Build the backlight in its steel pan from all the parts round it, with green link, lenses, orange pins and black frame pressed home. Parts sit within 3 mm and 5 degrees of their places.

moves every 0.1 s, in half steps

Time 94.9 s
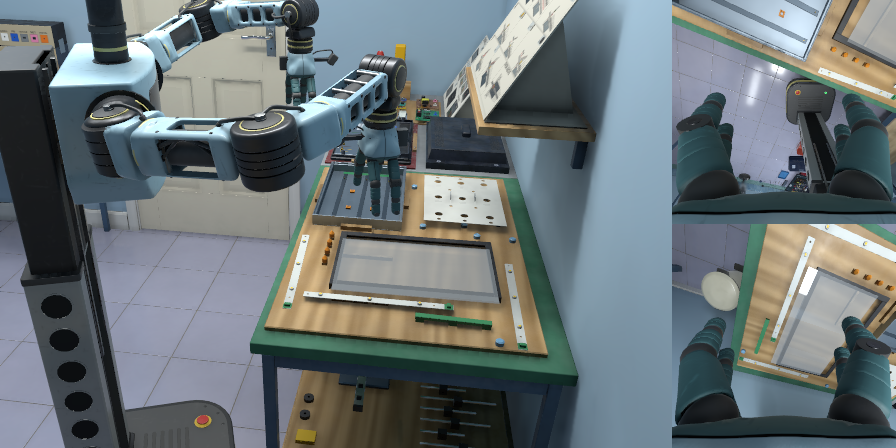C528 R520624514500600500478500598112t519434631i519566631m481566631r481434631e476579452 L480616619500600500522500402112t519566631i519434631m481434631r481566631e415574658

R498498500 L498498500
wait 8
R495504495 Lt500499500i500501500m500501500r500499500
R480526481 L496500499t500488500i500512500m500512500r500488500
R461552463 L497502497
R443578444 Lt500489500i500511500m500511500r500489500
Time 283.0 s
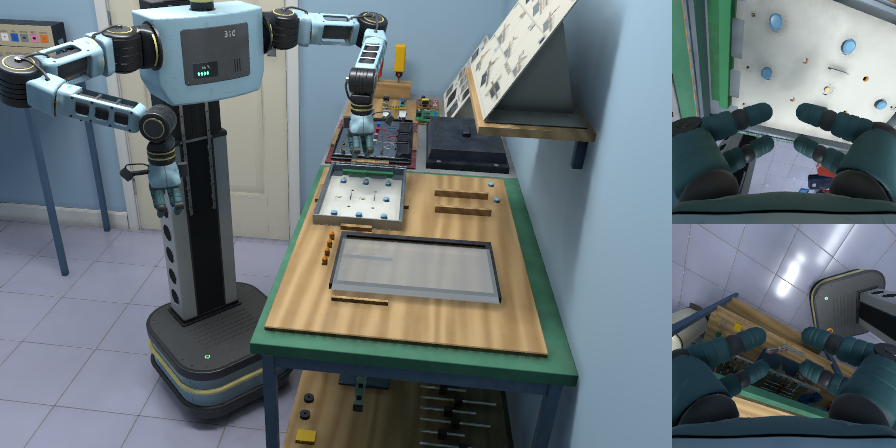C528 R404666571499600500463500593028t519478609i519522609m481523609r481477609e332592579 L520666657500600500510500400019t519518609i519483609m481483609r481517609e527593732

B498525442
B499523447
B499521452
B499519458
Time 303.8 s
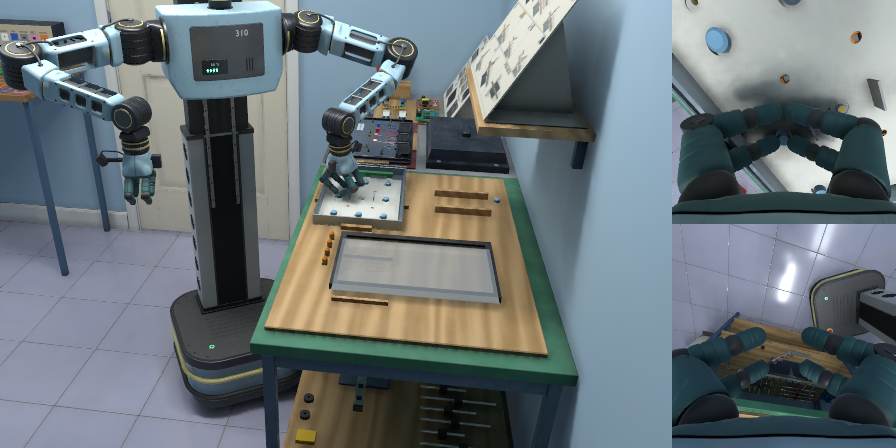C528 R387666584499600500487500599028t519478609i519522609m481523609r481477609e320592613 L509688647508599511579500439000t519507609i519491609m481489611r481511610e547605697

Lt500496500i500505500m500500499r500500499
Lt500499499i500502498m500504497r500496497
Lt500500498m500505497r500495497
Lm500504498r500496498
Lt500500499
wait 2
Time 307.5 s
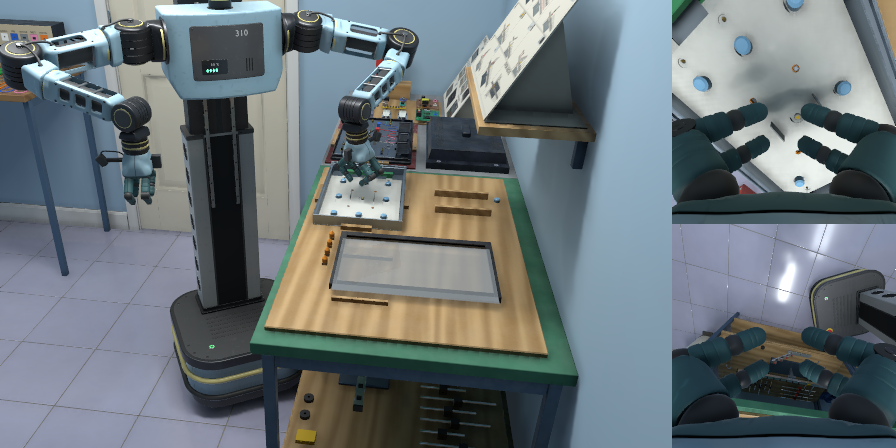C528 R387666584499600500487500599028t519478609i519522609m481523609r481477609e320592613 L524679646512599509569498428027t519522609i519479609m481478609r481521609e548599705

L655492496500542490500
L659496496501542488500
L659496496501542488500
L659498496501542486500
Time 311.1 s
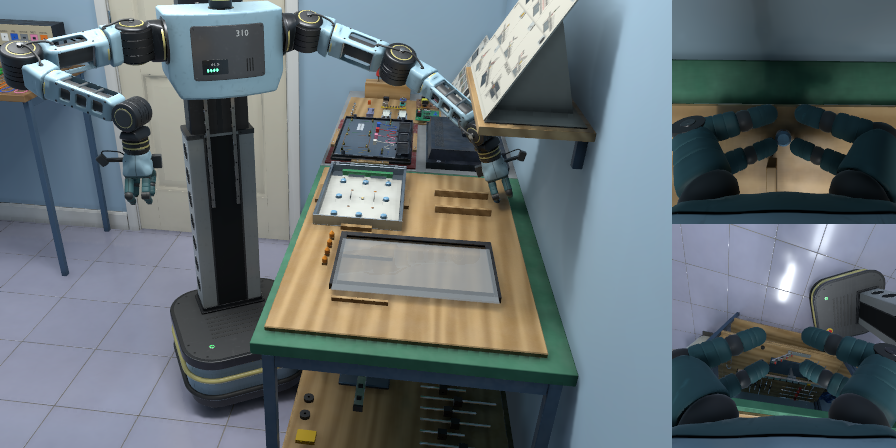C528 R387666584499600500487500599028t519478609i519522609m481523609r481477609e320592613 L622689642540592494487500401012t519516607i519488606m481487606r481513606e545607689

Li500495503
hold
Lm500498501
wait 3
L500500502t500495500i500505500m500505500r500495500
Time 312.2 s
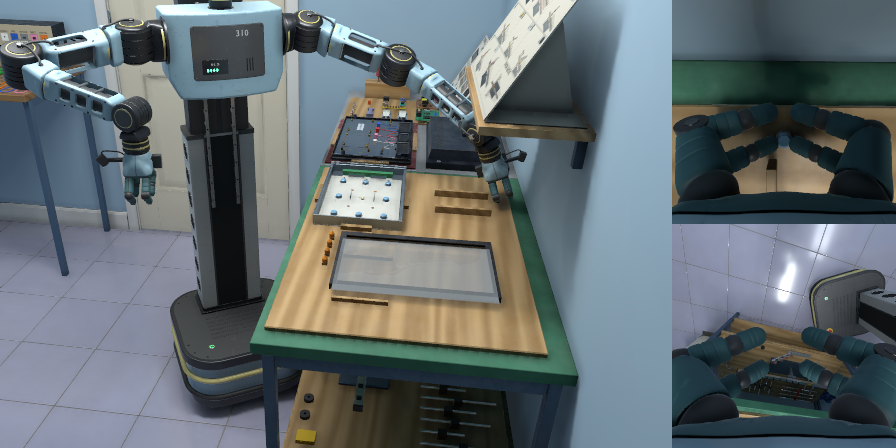C528 R387666584499600500487500599028t519478609i519522609m481523609r481477609e320592613 L622689642540592494487500401008t519512609i519488609m481487609r481513609e545607689

Lt500495500m500500499r500500499
Lt500495500i500505500m500499499r500501499
Lt500495500i500505500
L498500502t500500499i500500499m500502500r500498500
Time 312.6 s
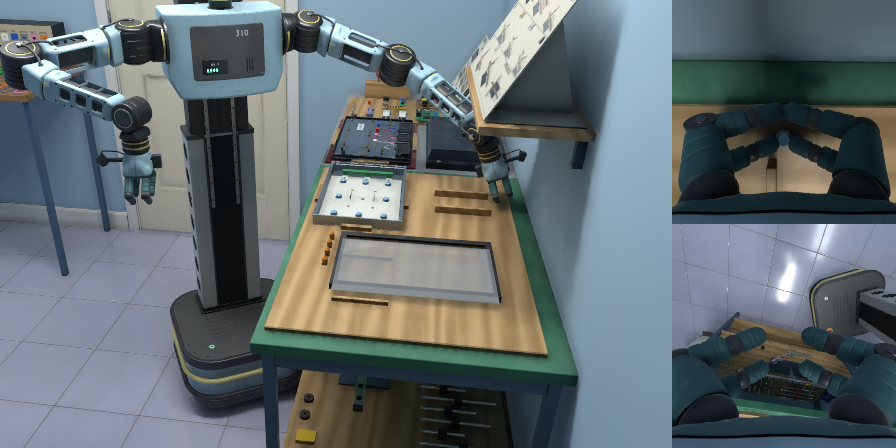C528 R387666584499600500487500599028t519478609i519522609m481523609r481477609e320592613 L622689642540592494487500401000t519506609i519493609m481488609r481512609e544607689

Lt500499498i500502498m500505498r500496498
Lt500500498i500501498m500503499r500497499
L498498502t500499499i500502498m500504498r500496498
L498496502i500501500m500502499r500497499
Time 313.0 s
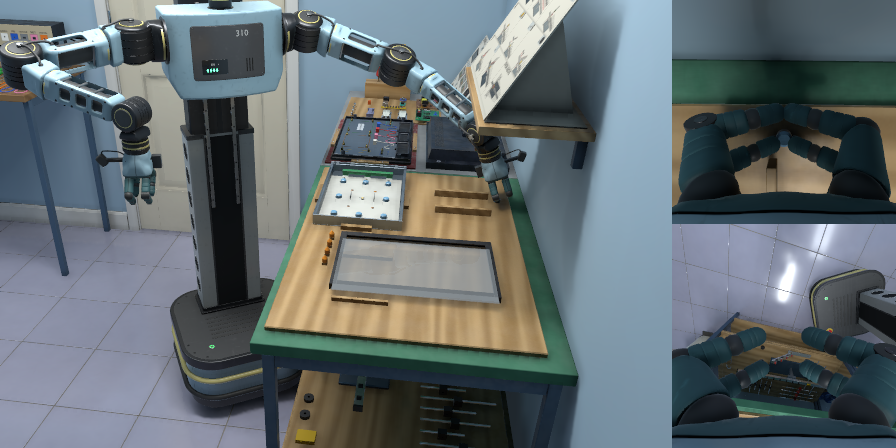C528 R387666584499600500487500599028t519478609i519522609m481523609r481477609e320592613 L622689642540592494487500401000t519507608i519493608m481489609r481512609e545607689

L498492502
L498486502
L498478502
L493456503i500501499
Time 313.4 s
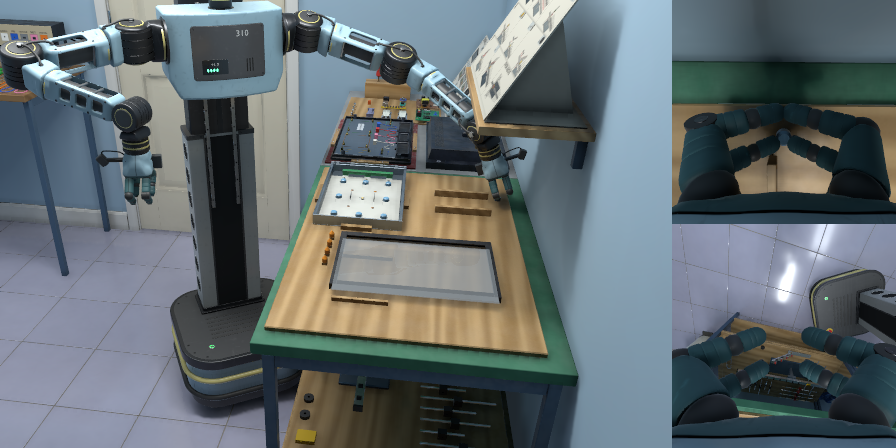C528 R387666584499600500487500599028t519478609i519522609m481523609r481477609e320592613 L622687642540592494487500401000t519507608i519493608m481489609r481511609e545606690

L479436502500502500500
L441432499500504500500
L400442498500508500500
L363464498500510500500
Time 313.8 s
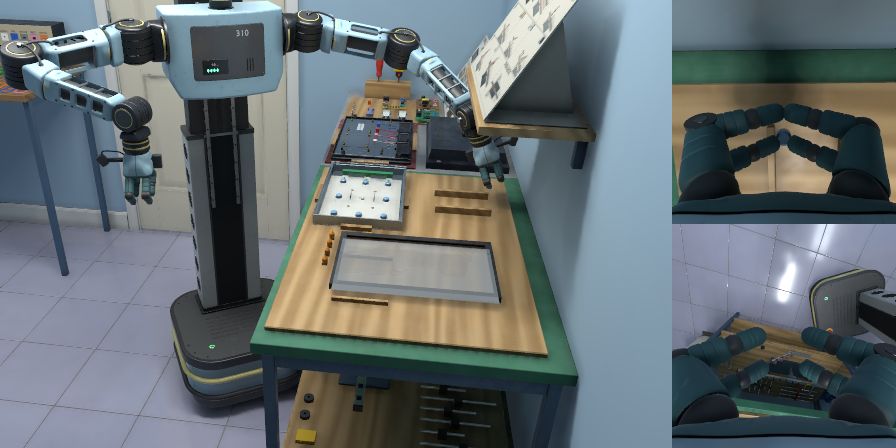C528 R387666584498600500487500599028t519478609i519522609m481523609r481477609e320592613 L611677642540591493484500401000t519507608i519493608m481489609r481511609e548598702

L345482496500512502500
L339494495500512502500
L337498494500514502500
L337500496502514502500
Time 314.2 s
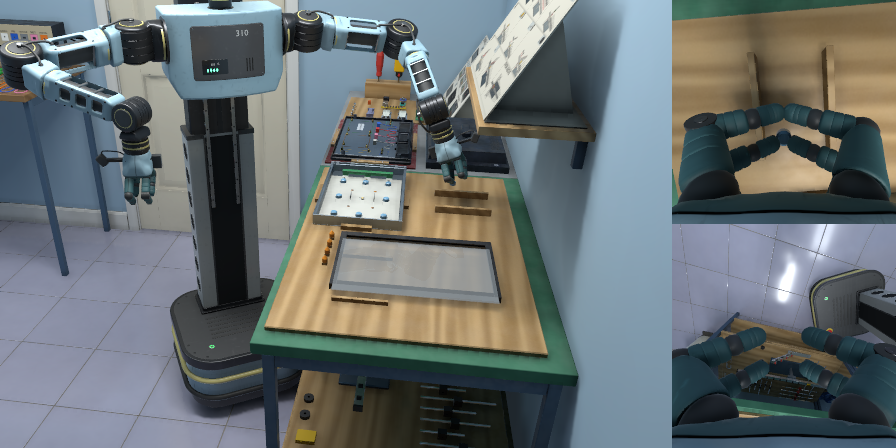C528 R387666584499600500487499599028t519478609i519522609m481523609r481477609e320592613 L585675641540591490477500403000t519507608i519493608m481489609r481511609e548594714

L337500496502512502500
L337500496502512502500
L337500494500512502500
L337500496500514502500e503506476
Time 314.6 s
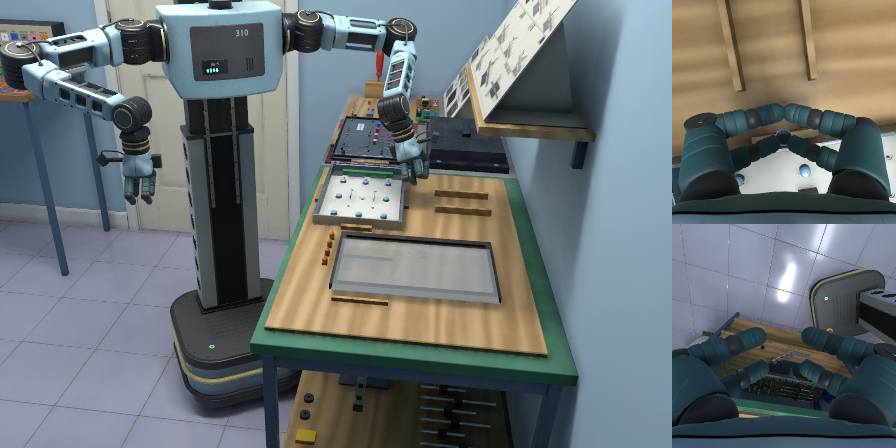C528 R387666584499600500487500599028t519478609i519522609m481523609r481477609e320592613 L558675639539591487470500405000t519507608i519493608m481489609r481511609e548594716

L337502494500514502500
L343506496502512502500
L353516496502510502500
L390536498502508502500
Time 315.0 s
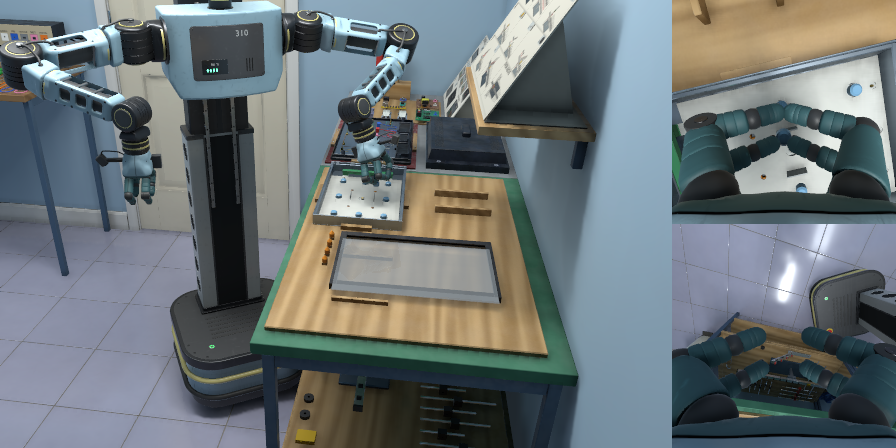C528 R387666584499600500487500599028t519478609i519522609m481523609r481477609e320592613 L533677638538591485463500407000t519507608i519493608m481489609r481511609e548597709

L428550500500506502500
L465544500
hold
hold
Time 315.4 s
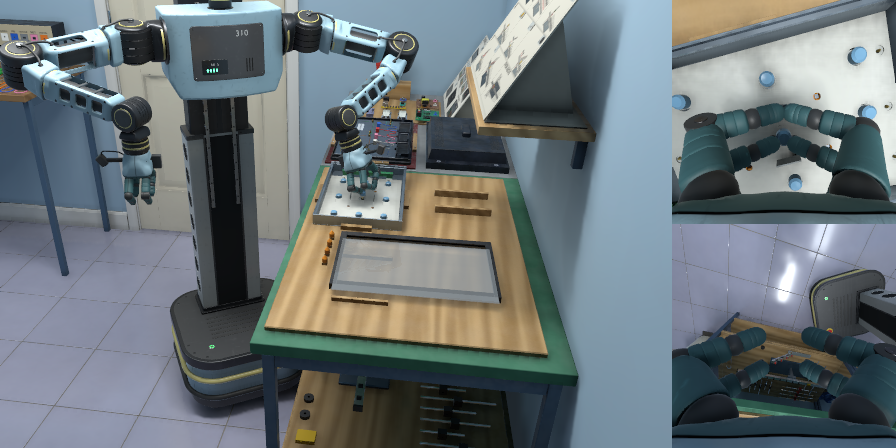C528 R387666584499600500487500599028t519478609i519522609m481523609r481477609e320592613 L526683638537591484462500408000t519507608i519493608m481489609r481511609e548602702

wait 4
L502500502
hold
hold
hold
L499504504
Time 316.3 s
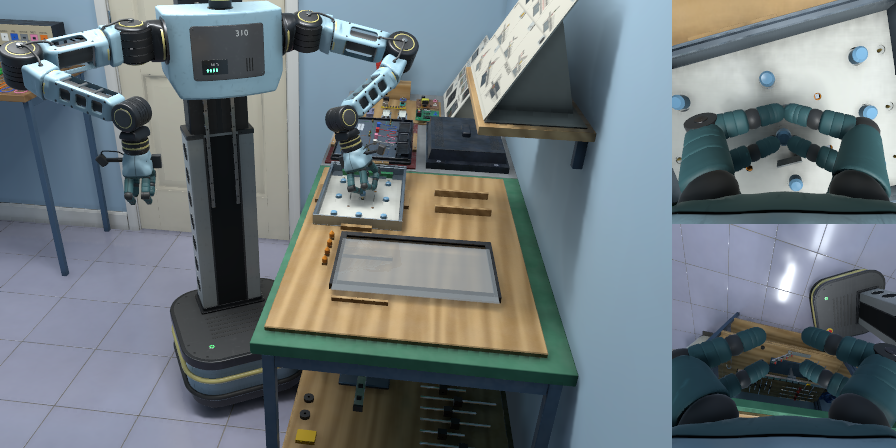C528 R387666584499600500487500599028t519478609i519522609m481523609r481477609e320592613 L526683638537592484462500408000t519507608i519493608m481489609r481511609e548602703

L499508506
L499510506
L499510504
L500508502
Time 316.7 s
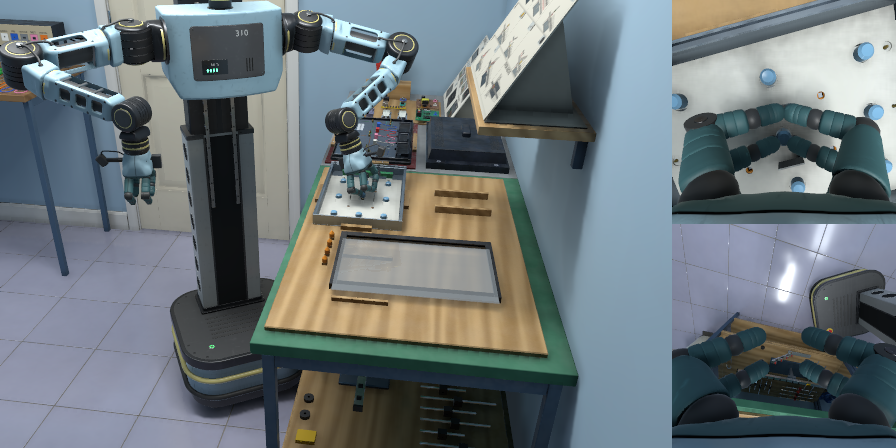C528 R387666584499600500487500599028t519478609i519522609m481523609r481477609e320592613 L526685638537592484461500408000t519507608i519493608m481489609r481511609e547602702

L500508502
L500508502
L500506502
hold
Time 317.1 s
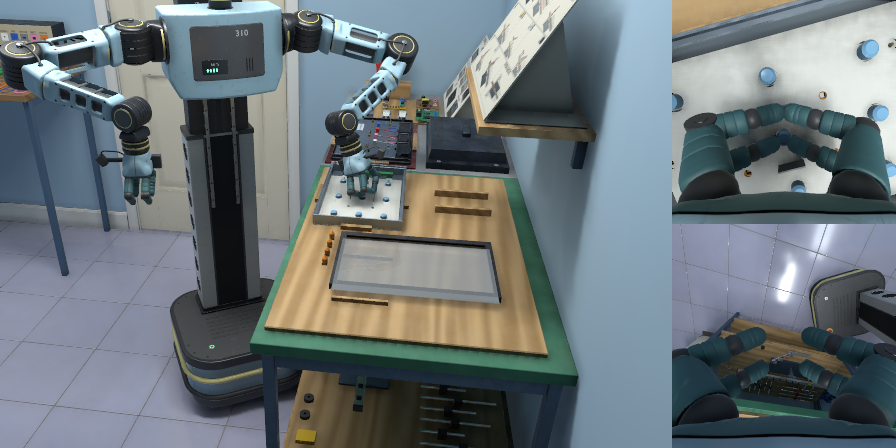C528 R387666584499600500487500599028t519478609i519522609m481523609r481477609e320592613 L526687638537592484462500408000t519507608i519493608m481489609r481511609e547603702

hold
L500500502
hold
hold
L500510502
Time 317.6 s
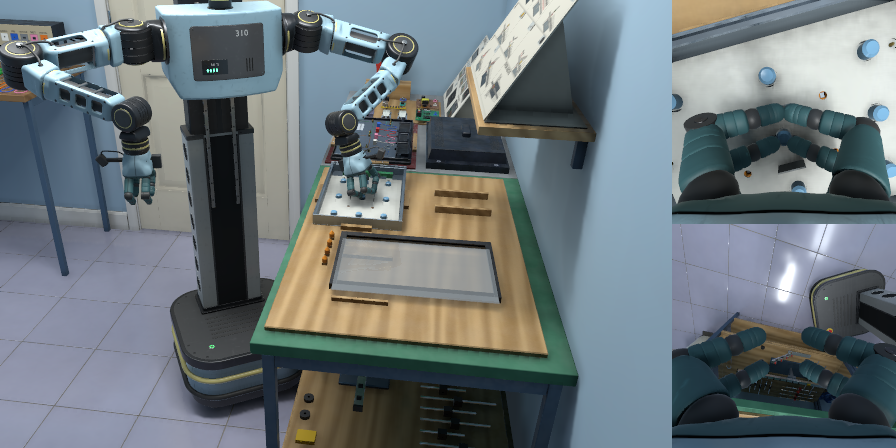C528 R387666584499600500487500599028t519478609i519522609m481523609r481477609e320592613 L526687638537592484462500408000t519507608i519493608m481489609r481511609e547603702

L500518502
L500526502
L502528502
L502526502
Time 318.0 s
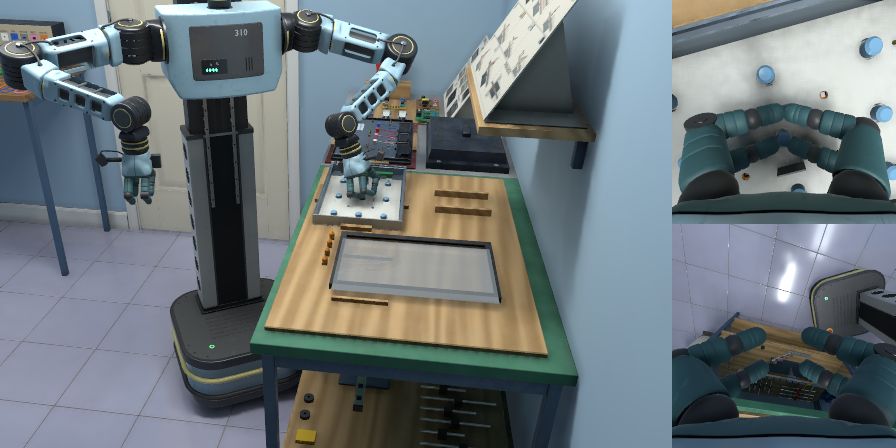C528 R387666584499600500487500599028t519478609i519522609m481523609r481477609e320592613 L526688638537592484462499408000t519507608i519493608m481488607r481511607e547603701

L501522504
L501508504
L501496504
L501492504
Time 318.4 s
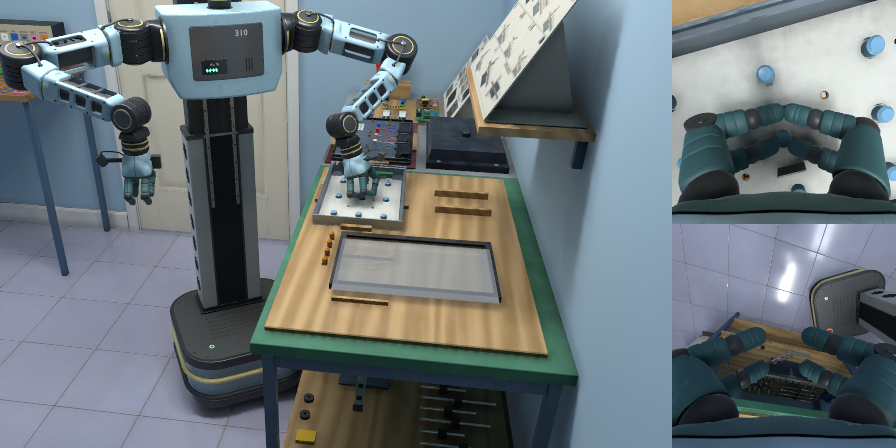C528 R387666584499600500487500599028t519478609i519522609m481523609r481477609e320592613 L526688638536592484461499408000t519507608i519493608m481488607r481511607e547603702

hold
hold
hold
hold
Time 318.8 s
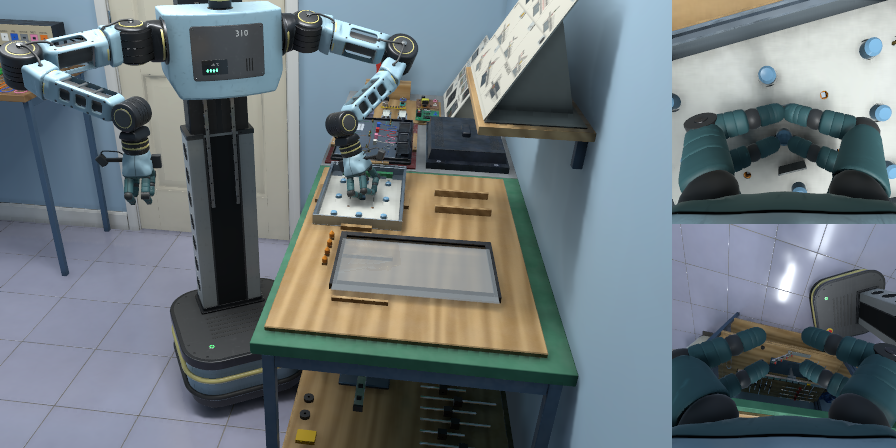C528 R387666584499600500487500599028t519478609i519522609m481523609r481477609e320592613 L526687639537592484462500408000t519507608i519493608m481489609r481512609e547603702

Lt500500499
Lt500504500i500497500m500499499r500501499
Lt500511501i500490501m500493500r500507500
Lt500514501i500485501m500489500r500510500
Lt500512501m500490501r500510501
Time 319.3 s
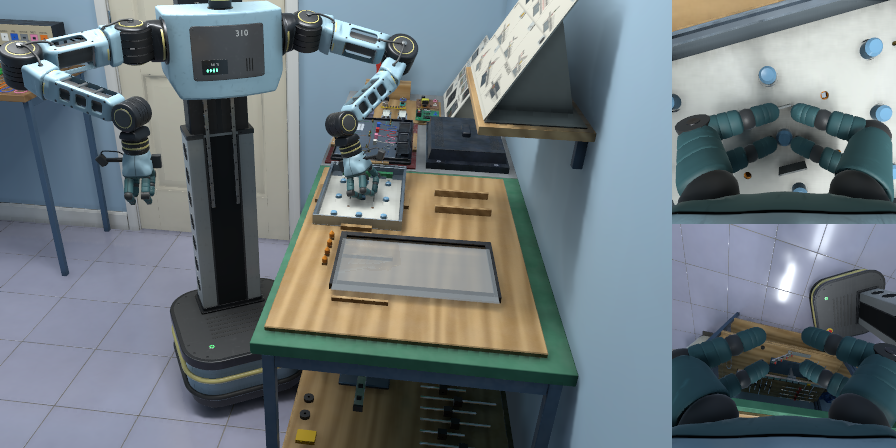C528 R387666584499600500487500599028t519478609i519522609m481523609r481477609e320592613 L526687639537592484462500408014t519516609i519486609m481484609r481516609e547603702

Lt500507500
Lr500503500
hold
hold
L500496500
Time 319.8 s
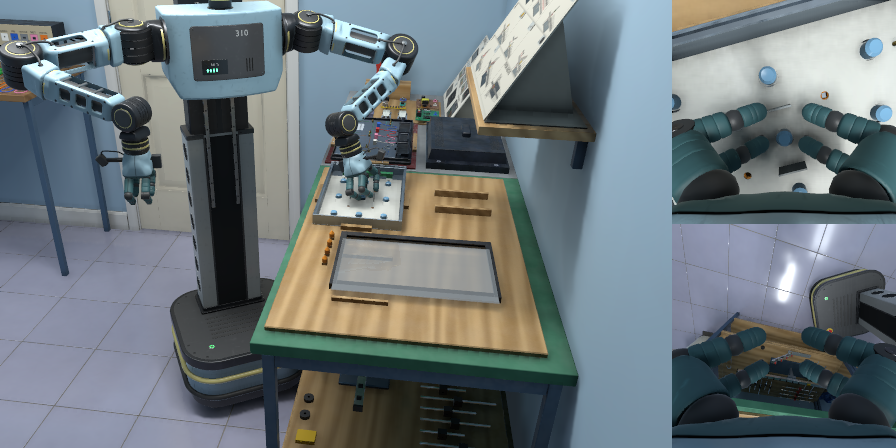C528 R387666584499600500487500599028t519478609i519522609m481523609r481477609e320592613 L526687639537592484462500408029t519523609i519478609m481478609r481522609e547603702

L498488500
L495466493500498500500
L492448482500492502500
L479446448501476506500
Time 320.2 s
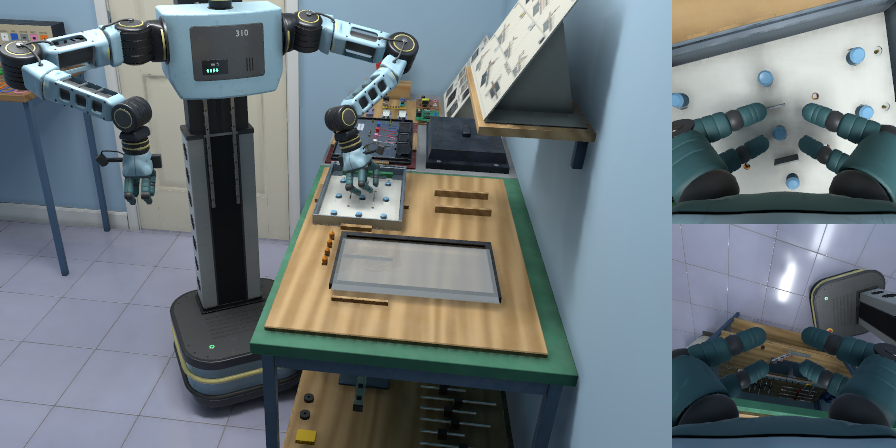C528 R387666584499600500487500599028t519478609i519522609m481523609r481477609e320592613 L526682637537592485464499407029t519523609i519478609m481478609r481522609e547602702

L464458414499460512500e486508405
L450476384499448514500e470520366
L443490369499442514500
L440498366501440513500
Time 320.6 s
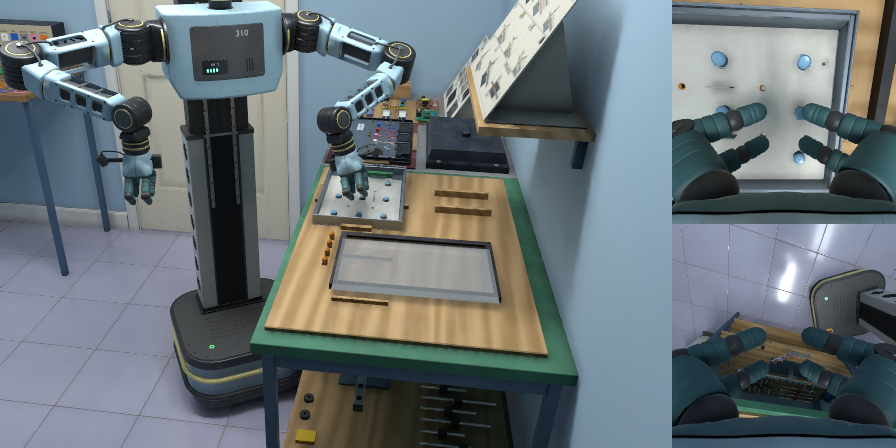C528 R387666584498600500487500599028t519478609i519522609m481523609r481477609e320592613 L518678618533594495493498400029t519523609i519478609m481478609r481522609e544605683

L440498366502438511500
L439502370500440508500
L443508377501442506500
L454526402499454504500
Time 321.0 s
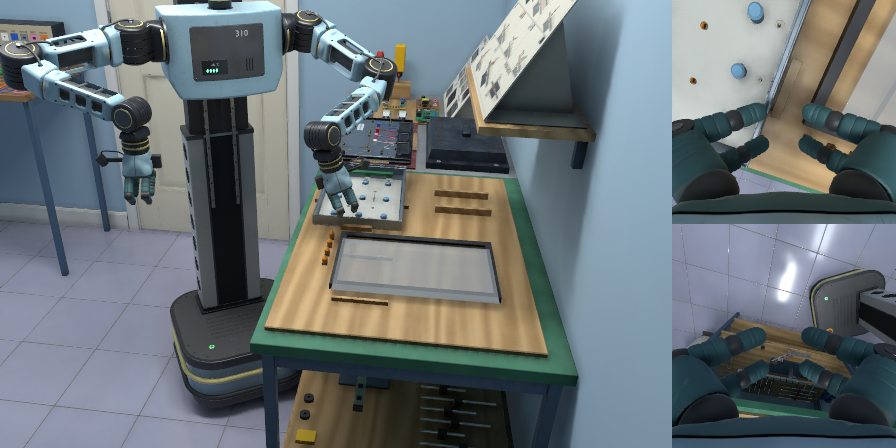C528 R387666584499600500487500599028t519478609i519522609m481523609r481477609e320592613 L508679596527596508528500404029t519523609i519478609m481478609r481522609e529609660

L470540434500468502500
L485536466
L496522489498494500500
hold
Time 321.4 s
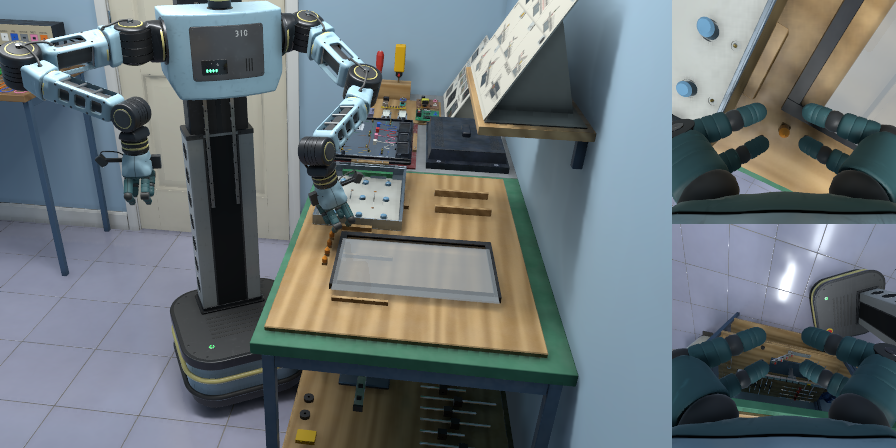C528 R387666584499600500487500599028t519478609i519522609m481523609r481477609e320592613 L505684589525596511538501407029t519523609i519478609m481478609r481522609e519612652

hold
L502500502498500500500
hold
hold
L502508502t500499499i500502499m500502499r500498499
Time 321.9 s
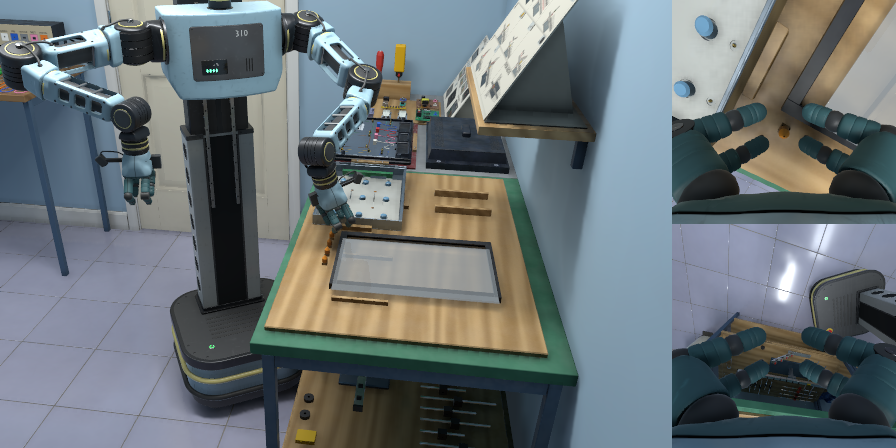C528 R387666584499600500487500599028t519478609i519522609m481523609r481477609e320592613 L505684589526596511538500407029t519523609i519478609m481478609r481522609e519612652

L502520502t500495497i500507496m500507496r500493496
L502528500t500498499i500503499m500503499r500497499
L500528500t500495498i500508496m500508496r500492496
L500518500498500500500t500500501i500501501m500501501r500499501
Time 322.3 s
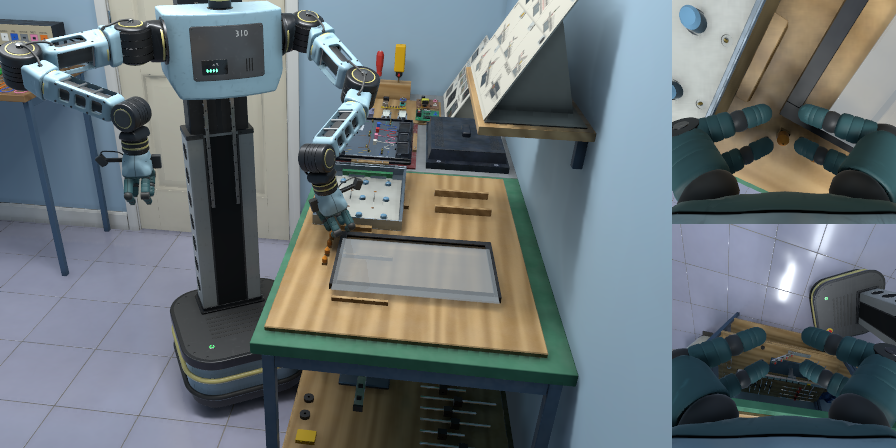C528 R387666584499600500487500599028t519478609i519522609m481523609r481477609e320592613 L505689589526596511538500407019t519519607i519484606m481484606r481516606e518614652

Lt500495498i500507497m500507497r500493497
Lt500500502i500497503m500497503r500503503
L502500502
Lt500502502
